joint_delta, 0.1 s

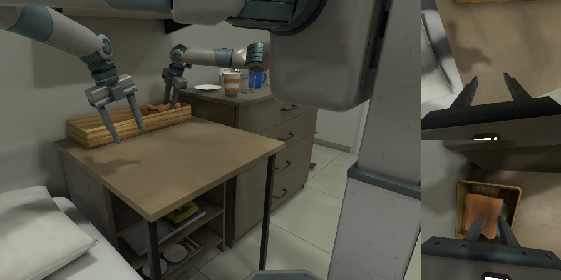R joints 67 18 -63 60 -132 76 -53, 852 -167 848, 38 0 -93, -93 0 -38, 42. L joints 98 50 -116 113 94 -56 56, 545 222 883, 0 -26 -97, -5 -96 26, 75. Torso joints 715. Base. Camera -176 597 1160, 65 -67 -37, -72 -70 -1

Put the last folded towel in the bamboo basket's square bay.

R511517503549504530520500 B500500500
